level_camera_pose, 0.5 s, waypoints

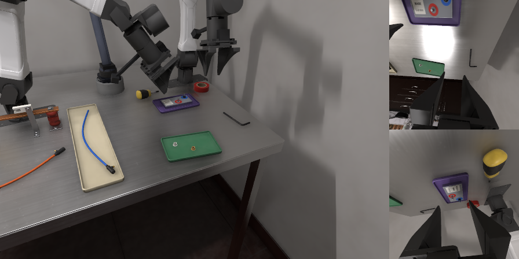R -97 347 741, 51 81 28, -48 0 88, 63. L 67 273 706, 9 95 -29, 95 0 31, 40. Camera 425, 3 57 82, 100 -5 0
R476587435551581528452500588063 L517568427509595471595500531040

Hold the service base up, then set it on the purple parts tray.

R473581434546585525452500588063
